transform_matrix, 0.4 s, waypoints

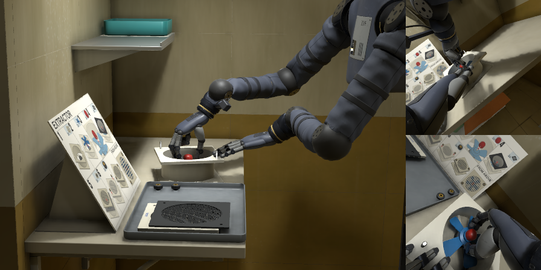R 564 -199 63, 0 -2 -100, 98 20 -1, 37, tips 15 21 124, 24 73 126, 6 73 125, -10 41 65, -21 39 58. L 390 -156 37, 19 -17 -97, -93 30 -23, 30, tips 56 -104 74, 26 -143 97, 4 -154 102, -18 -145 98, -40 -123 85. Camera 710 1782 563, -9 -97 -21, -100 9 1
right matrix: -0.195 0.981 -0.002 0.564 0.981 0.195 -0.017 -0.199 -0.016 -0.005 -1.000 0.063; gripper: 0.037; thumb: 0.015 0.021 0.124; index: 0.024 0.073 0.126; middle: 0.006 0.073 0.125; ring: -0.010 0.041 0.065; little: -0.021 0.039 0.058
left matrix: -0.327 -0.926 0.188 0.390 -0.940 0.298 -0.166 -0.156 0.098 -0.231 -0.968 0.037; gripper: 0.030; thumb: 0.056 -0.104 0.074; index: 0.026 -0.143 0.097; middle: 0.004 -0.154 0.102; ring: -0.018 -0.145 0.098; little: -0.040 -0.123 0.085

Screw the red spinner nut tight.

right matrix: -0.773 0.635 0.004 0.568 0.635 0.773 -0.008 -0.202 -0.008 -0.003 -1.000 0.062; gripper: 0.038; middle: 0.006 0.074 0.125; ring: -0.010 0.040 0.066; little: -0.022 0.039 0.059
left matrix: -0.323 -0.937 0.134 0.388 -0.941 0.302 -0.153 -0.154 0.103 -0.175 -0.979 0.027; gripper: 0.015; index: 0.026 -0.143 0.096; middle: 0.003 -0.140 0.115; ring: -0.018 -0.139 0.103
